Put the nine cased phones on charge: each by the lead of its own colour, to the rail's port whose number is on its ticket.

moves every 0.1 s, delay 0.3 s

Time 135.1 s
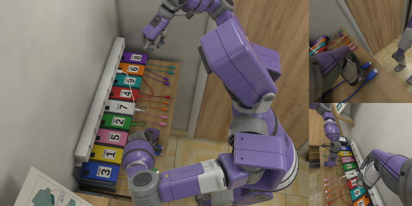C555 R502701463501600500419501442004t518533607i518561608m506544574r490540566e571692515 L501799409504600493466494406000t518463606i519448608m507456568r490459561e495713328

L486473487500471501500e508478477
L485474487500469500500e510490473
L484473487500469500500t501492496m500499498r500499498
L484476486499468501500
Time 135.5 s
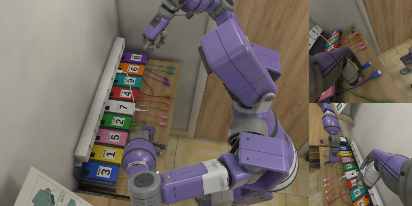C555 R502701463501600500419501442004t518533607i518561608m506544574r490540566e571692515 L496787405504600495499495400000t518463606i521448608m507456565r490458558e497699318

L484479486499468501500
L484485486500468501500
L485492486500469500500e504504494
L485497486499469500500e501503499
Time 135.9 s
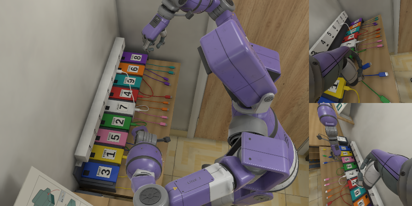C555 R502701463501600500419501442004t518533607i518561608m506544574r490540566e571692515 L490776399505600496544494410000t517463607i522448608m507455563r490457556e502698308

L486499487499469501500e499506502
L490500486499469501500e497506504
L495500485499468500500e496505506
L501500484499469500500e496504507
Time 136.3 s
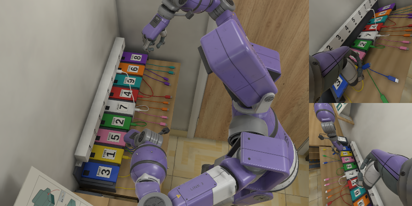C555 R502701463501600500419501442004t518533607i518561608m506544574r490540566e571692515 L483773393506600499580494440000t517462607i522448608m507455563r490457556e503701307

L506500483498469500500e496504508
L508502483498469500500e495506510
L508503483499469500500e495507511
L507507483499469499500e494504512
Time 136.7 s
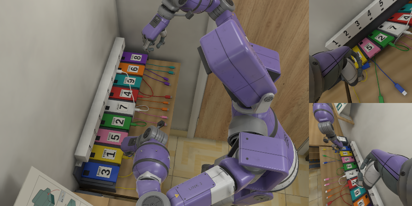C555 R502701463501600500418501442004t518533607i518561608m506544574r490540566e571692515 L481773387506600500598494482000t517462607i522448608m507455563r490457556e501703309

L504509483498468499500e494505513
L502512484498469499500e495509512
L500515483499469499500e497514509
L499516484499470500500e499515506
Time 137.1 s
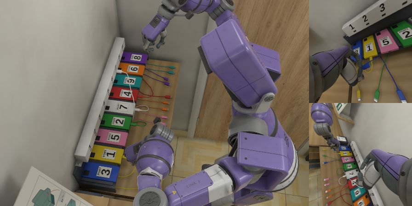C555 R502701463501600500418501442004t518533607i518561608m506544574r490540566e571692515 L484774380506600502597494524000t517462607i522448608m507455563r490457556e500705312

L499516484499469499500e500516506
L498515486499471499500e500514504
L497515488499473499500e500514504
L493512491499477500500e500511504
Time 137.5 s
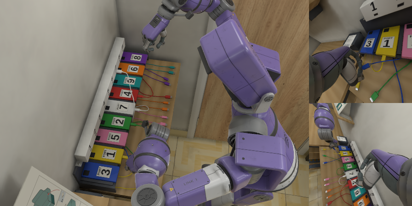C555 R502701463500600500419501442004t518533607i518561608m506544574r490540566e571691515 L484781372506600503572494569000t517462607i522448608m507455563r490457556e498711317

L491511495500481500500e500509505
L490510498500485500500
L490507501500489500500
L493505501500494500500
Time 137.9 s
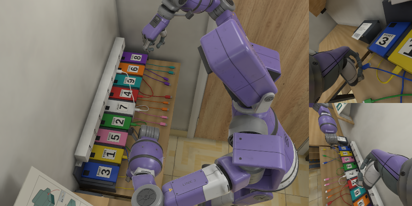C555 R502701463501600500418501442004t518533607i518561608m506544574r490540566e571692515 L483786367506600504544494590000t517462607i522448608m507455563r490457556e499715318

L495503501500496500500
hold
L499500500
hold
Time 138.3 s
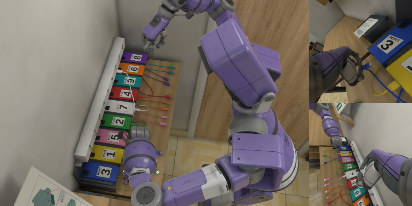C555 R502701463501600500419501442004t518533607i518561608m506544574r490540566e571692515 L479790367505600505528494596000t517462607i522448608m507455563r490457556e498718320

hold
hold
hold
hold
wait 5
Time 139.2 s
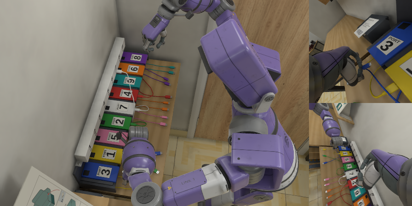C555 R502701463501600500418501442004t518533607i518561608m506544574r490540566e571692515 L478790367505600505526494596000t517462607i522448608m507455563r490457556e498718321

hold
hold
hold
hold
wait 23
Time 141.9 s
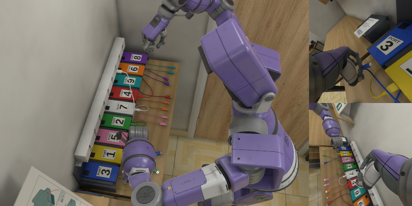C555 R502701463501600500419501442004t518533607i518561608m506544574r490540566e571692515 L478790367505600505526494596000t517462607i522448608m507455563r490457556e498718321

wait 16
L500500500500499500500
L500500500499497499500
L501500500498494497500
L501500501498491496500e496496509
L501499501497490495500e494491512
L500499500497489495500e494489513
L500499500497489495500e496490512
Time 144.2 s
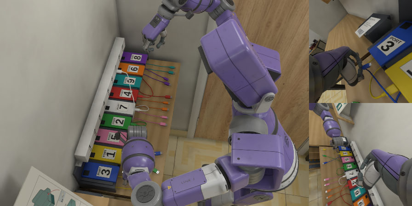C555 R502701463501600500418501442004t518533607i518561608m506544574r490540566e571692515 L479790367508600504520495598000t517462607i522448608m507455563r490457556e497718323

L500499500498489495500e496491511
L500500500498490495500e496491511
L499500500498491495500e497492511
L495499501499494497500
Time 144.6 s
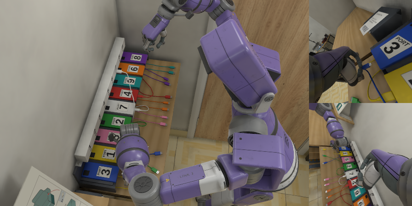C555 R502701463501600500419501442004t518533607i518561608m506544574r490540566e571692515 L479790367514599501505498600000t517462607i522448608m507455563r490457556e496715327

L493500501500497498500e498495507
Le498496505
L497499500
hold
